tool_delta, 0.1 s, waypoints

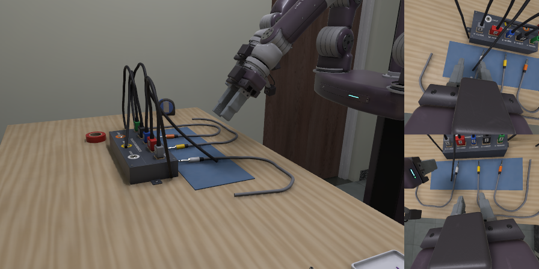R 100 180 1038, -53 77 -36, -56 1 83, 35. L 54 219 851, -60 76 -27, -40 0 91, 35. Camera 366, 0 31 95, 100 -1 0

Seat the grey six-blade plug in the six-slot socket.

done
